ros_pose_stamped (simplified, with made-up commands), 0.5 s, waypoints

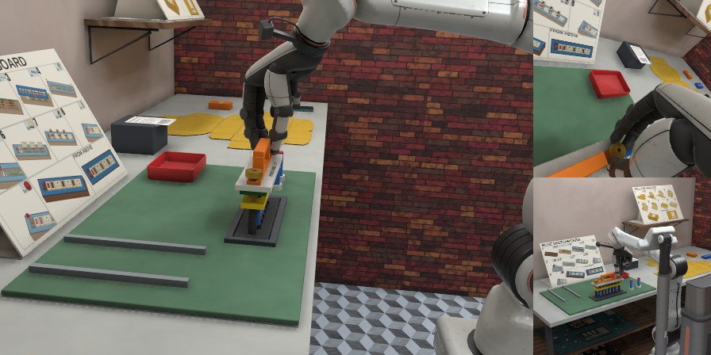R 542 -61 132, 0 0 -100, 65 -76 0, 19, tips 22 46 176, 34 87 178, 9 88 177, -14 57 93, -30 56 83. Base. Camera 439 895 368, 10 -95 -30, -99 -12 4
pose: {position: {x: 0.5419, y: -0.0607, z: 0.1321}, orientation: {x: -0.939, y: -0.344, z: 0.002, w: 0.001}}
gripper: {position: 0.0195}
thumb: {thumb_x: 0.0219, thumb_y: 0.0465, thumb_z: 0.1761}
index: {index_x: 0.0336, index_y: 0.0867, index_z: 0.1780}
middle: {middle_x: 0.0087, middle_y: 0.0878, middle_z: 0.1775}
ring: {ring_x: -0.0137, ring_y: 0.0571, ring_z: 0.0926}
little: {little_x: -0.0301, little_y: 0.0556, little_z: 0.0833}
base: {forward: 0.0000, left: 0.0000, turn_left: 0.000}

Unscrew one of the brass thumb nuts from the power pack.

pose: {position: {x: 0.5411, y: -0.0616, z: 0.1322}, orientation: {x: -0.770, y: -0.638, z: 0.003, w: 0.000}}
gripper: {position: 0.0028}
thumb: {thumb_x: 0.0231, thumb_y: 0.0643, thumb_z: 0.1709}
index: {index_x: 0.0325, index_y: 0.0791, index_z: 0.1755}
middle: {middle_x: 0.0088, middle_y: 0.0795, middle_z: 0.1741}
ring: {ring_x: -0.0145, ring_y: 0.0579, ring_z: 0.0844}
little: {little_x: -0.0297, little_y: 0.0574, little_z: 0.0761}
base: {forward: 0.0001, left: -0.0004, turn_left: 0.000}
